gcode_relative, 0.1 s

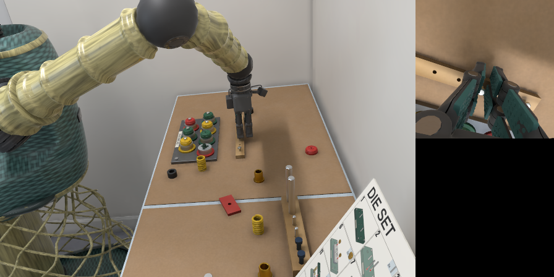R 707 -66 40, -1 0 -100, -19 -98 0, 10. Base. Camera 447 -1187 676, 10 87 -49, 97 -19 -13

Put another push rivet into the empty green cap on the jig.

G91 G1 X0.1 Y-0.2 Z4.0 A0.0 B0.0 C0.0 S0.0
